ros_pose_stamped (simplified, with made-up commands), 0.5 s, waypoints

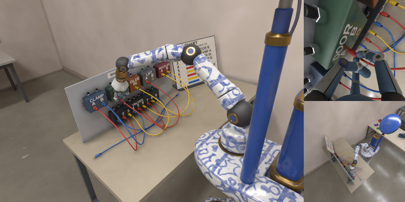R 693 184 232, 45 -2 -89, -89 4 -45, 21, tips 0 28 102, 9 9 144, -9 11 144. Base. Camera -233 742 814, 65 -57 -51, -70 -71 -9
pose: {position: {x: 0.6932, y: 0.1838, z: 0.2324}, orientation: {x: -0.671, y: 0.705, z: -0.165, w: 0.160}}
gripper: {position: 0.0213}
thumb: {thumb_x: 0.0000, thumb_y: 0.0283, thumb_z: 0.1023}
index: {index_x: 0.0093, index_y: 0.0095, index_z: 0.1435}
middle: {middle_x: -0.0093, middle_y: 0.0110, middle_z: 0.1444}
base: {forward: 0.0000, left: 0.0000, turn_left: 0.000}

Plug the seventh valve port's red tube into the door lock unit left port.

pose: {position: {x: 0.6787, y: 0.1837, z: 0.2253}, orientation: {x: -0.670, y: 0.705, z: -0.167, w: 0.164}}
gripper: {position: 0.0004}
thumb: {thumb_x: 0.0000, thumb_y: 0.0277, thumb_z: 0.1007}
index: {index_x: -0.0048, index_y: -0.0010, index_z: 0.1348}
middle: {middle_x: 0.0045, middle_y: -0.0007, middle_z: 0.1350}
base: {forward: 0.0002, left: 0.0000, turn_left: 0.000}
